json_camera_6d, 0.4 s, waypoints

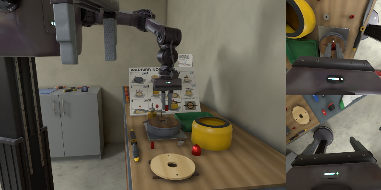R -79 -65 318, 1 98 21, -30 21 -93, 110. L 99 50 832, 1 98 21, -99 3 -10, 13. Base. Camera 374, -1 -98 -21
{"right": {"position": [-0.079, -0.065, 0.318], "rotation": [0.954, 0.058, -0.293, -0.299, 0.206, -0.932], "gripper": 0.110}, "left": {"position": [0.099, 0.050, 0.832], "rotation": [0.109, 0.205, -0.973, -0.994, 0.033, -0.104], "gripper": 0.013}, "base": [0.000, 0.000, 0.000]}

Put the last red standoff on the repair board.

{"right": {"position": [-0.078, -0.064, 0.317], "rotation": [0.954, 0.057, -0.294, -0.299, 0.206, -0.932], "gripper": 0.110}, "left": {"position": [0.096, 0.077, 0.786], "rotation": [0.108, 0.208, -0.972, -0.994, 0.030, -0.104], "gripper": 0.000}, "base": [0.000, 0.000, 0.000]}
